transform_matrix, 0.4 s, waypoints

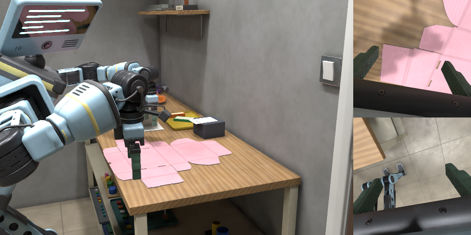R 335 -503 196, 3 9 -100, -16 -98 -9, 110. L 595 195 102, -1 0 -100, 0 -100 0, 110. Base. Camera 111 -1404 572, 34 90 -27, 93 -36 -2
right matrix: 0.987 -0.155 0.030 0.335 -0.157 -0.984 0.088 -0.503 0.016 -0.091 -0.996 0.196; gripper: 0.110
left matrix: 1.000 -0.005 -0.005 0.595 -0.005 -1.000 0.003 0.195 -0.005 -0.003 -1.000 0.102; gripper: 0.110
base: 0.000 0.000 0.000

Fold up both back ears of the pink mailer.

right matrix: 0.962 -0.265 0.070 0.336 -0.274 -0.939 0.206 -0.514 0.012 -0.217 -0.976 0.166
left matrix: 1.000 -0.005 -0.005 0.595 -0.005 -1.000 0.004 0.195 -0.005 -0.004 -1.000 0.103
